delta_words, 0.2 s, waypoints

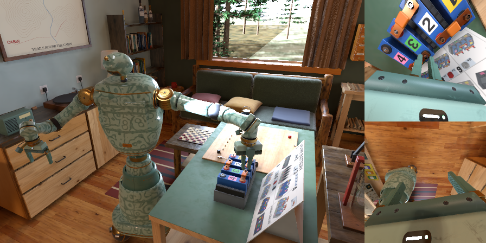R -815 754 1163, 1 100 9, -98 0 17, 110. L 275 643 917, 0 100 -1, 100 0 6, 16. Base. Camera 802, -1 41 91, 100 2 0

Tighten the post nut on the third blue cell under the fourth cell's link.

R tipaway 0 L left 1 ccw 28 B500500500
